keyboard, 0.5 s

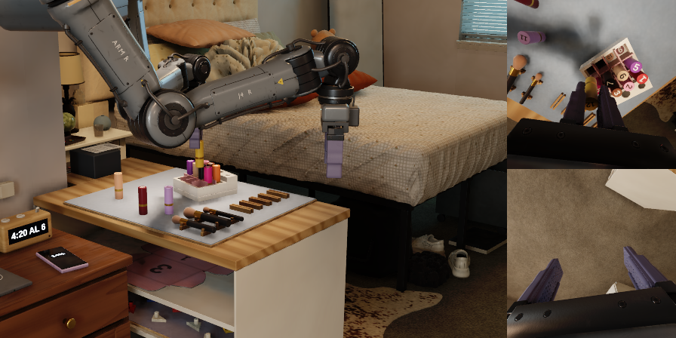R 155 382 1425, 0 100 0, 5 0 100, 94. L -156 490 2045, 1 100 0, 14 0 99, 21. Base. Camera 1460, 0 27 96, 100 0 0

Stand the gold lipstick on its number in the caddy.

L> f24 x8
